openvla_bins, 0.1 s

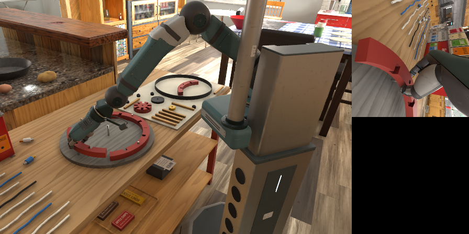R -354 98 919, -45 54 71, -64 36 -68, 12, tips 15 28 124, 15 65 125, 7 45 63. Base. Camera 617, 5 -87 -49

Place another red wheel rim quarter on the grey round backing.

127 131 130 128 128 128 0 128 128 128 128 128 128 128 128 128 128 128 128
